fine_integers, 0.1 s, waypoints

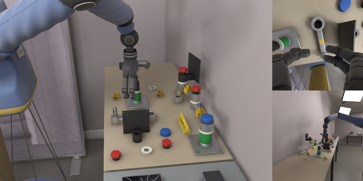R 629 -223 134, 0 1 -100, -36 -93 -1, 38, tips 0 -31 158, 15 30 160, -15 30 160. Base. Camera 447 -1354 712, 16 88 -44, 98 -19 -3
62948,-22251,13382,-30818,5660,-7,3821,0,-3104,15840,1517,2963,16006,-1517,2970,16018,0,0,0

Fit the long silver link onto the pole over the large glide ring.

62407,-23980,9382,-31283,1614,-86,3829,0,-3083,15837,1517,3083,16017,-1517,3008,16017,64,16,3
